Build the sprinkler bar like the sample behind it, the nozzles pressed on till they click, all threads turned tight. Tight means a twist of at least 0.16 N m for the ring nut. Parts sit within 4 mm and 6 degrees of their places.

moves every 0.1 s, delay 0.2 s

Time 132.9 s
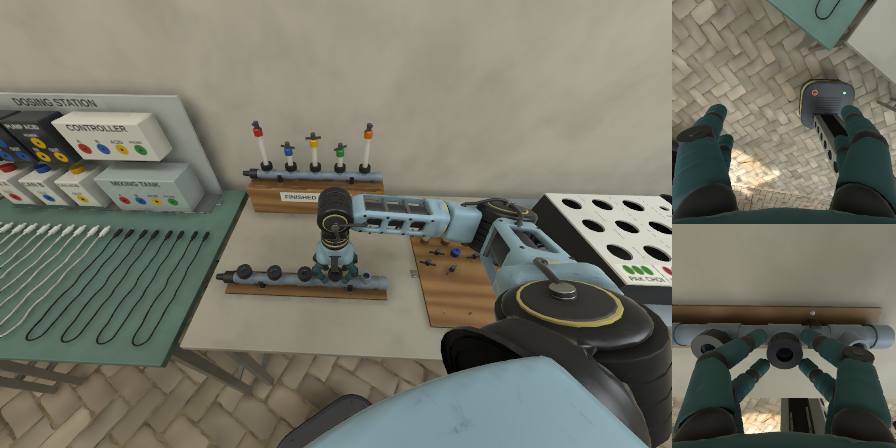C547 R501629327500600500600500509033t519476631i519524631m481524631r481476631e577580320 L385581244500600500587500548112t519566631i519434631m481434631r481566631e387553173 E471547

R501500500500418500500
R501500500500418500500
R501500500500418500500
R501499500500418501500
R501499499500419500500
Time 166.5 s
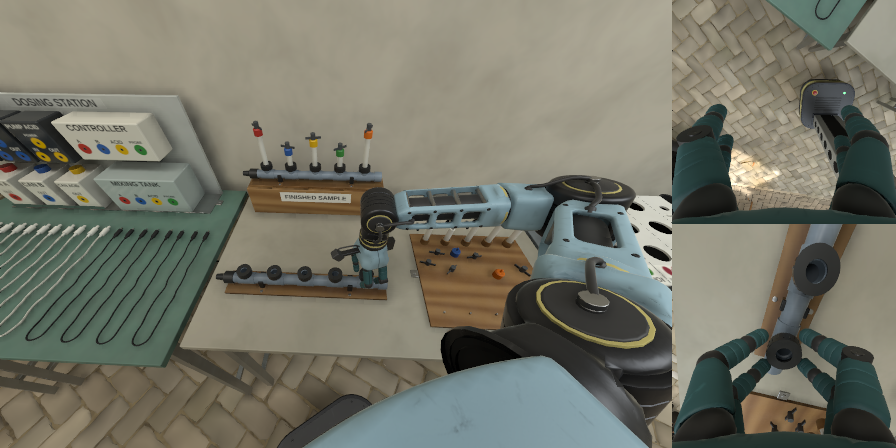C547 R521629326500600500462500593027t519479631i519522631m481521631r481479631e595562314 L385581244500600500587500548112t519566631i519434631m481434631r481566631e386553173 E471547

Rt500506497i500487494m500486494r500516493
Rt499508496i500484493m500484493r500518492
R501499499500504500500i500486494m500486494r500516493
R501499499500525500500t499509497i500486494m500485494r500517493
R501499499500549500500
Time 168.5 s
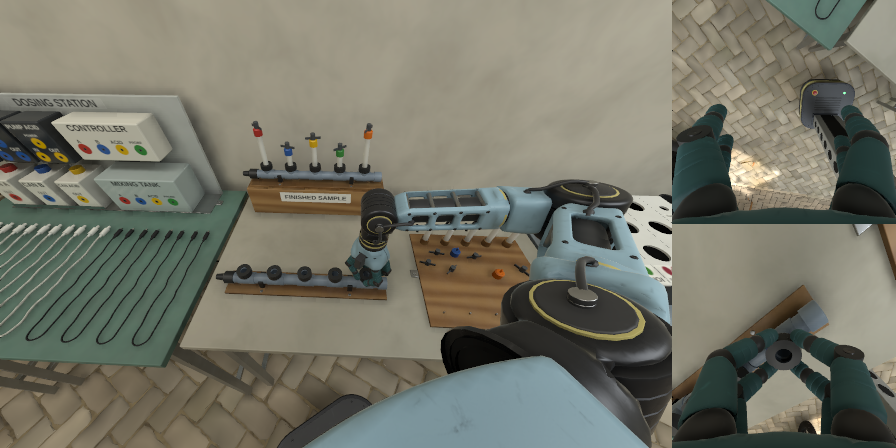C547 R520630326500600500569500427011t520487629i519514630m481513630r481486630e595563313 L385581244500600500587500548112t519566631i519434631m481434631r481566631e386553173 E471547

R500499500500582500500
R501499500500582500500
R501499500500578500500t499509497i500484493m500484493r500517493
R501499500500557500500t500503499i500494498m500494498r500506498
R501499500500533500500t500499500i500501500m500501500r500499500
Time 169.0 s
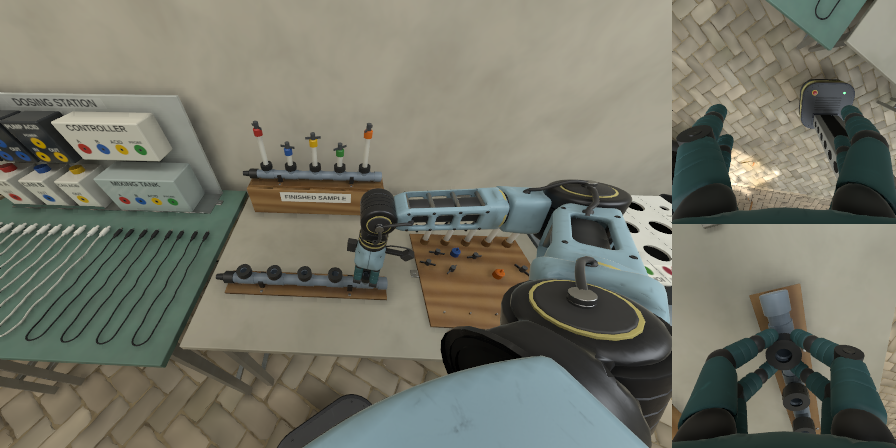C547 R520630326500600500465500406011t520487629i519514630m481513630r481486630e595564314 L385581244500600500588500548112t519566631i519434631m481434631r481566631e386553173 E471547

Rt500497500i500503500m500503500r500497500
Rt500495500i500504500m500504500r500496500
R500499499t499492501i500507500m500508500r500492500
Rt499491501i500508500m500509500r500491500
Rt499495501i500505500m500506500r500494500
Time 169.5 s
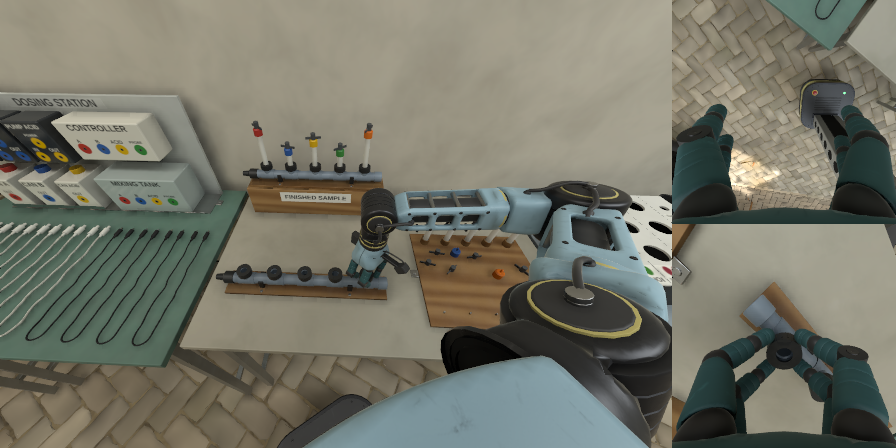C547 R521629326500600500432500427021t520482630i519519631m481518631r481482631e595564313 L385581244500600500588500548112t519566631i519434631m481434631r481566631e386553173 E471547

Ri500502500m500502500r500498500
hold
Ri500499500
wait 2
R501500499500475500500
R501500499500450500500
R501500500500431500500
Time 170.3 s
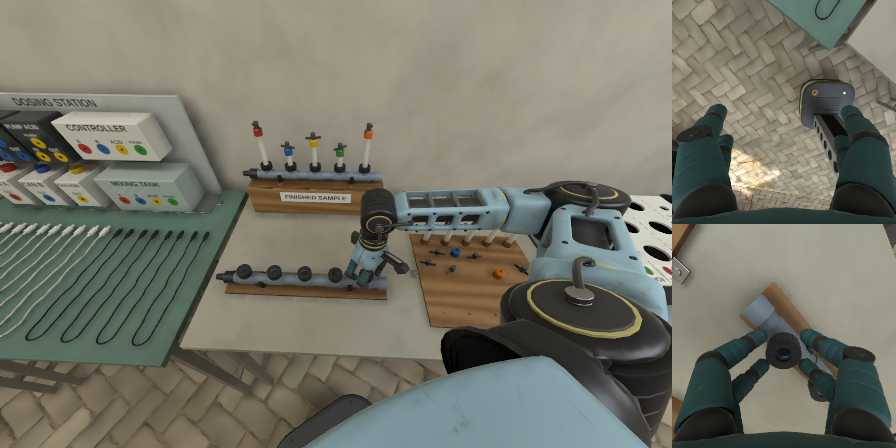C547 R520629326500600500432500426032t519476631i519524631m481524631r481476631e595564313 L385581244500600500587500548112t519566631i519434631m481434631r481566631e386553173 E471547

R501499500500423500500e500497501
R501499500501420500500
R501499499501419500500
R501500499500418500500
R500500499500418500500
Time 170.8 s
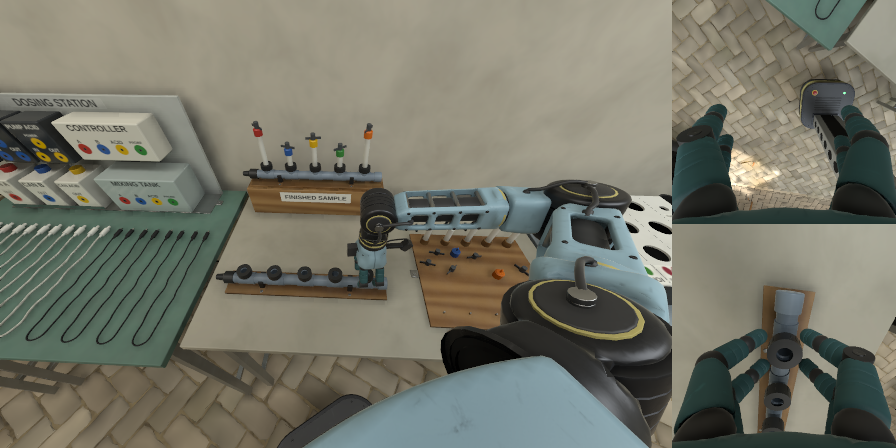C547 R520630326500600500520500402032t519476631i519524631m481524631r481476631e595564314 L385581244500600500587500548112t519566631i519434631m481434631r481566631e386553173 E471547

R500500499500418500500
R500500499500418500500
R501499499500418501500e501496500
R501499500500418501500
R501499500500418501500
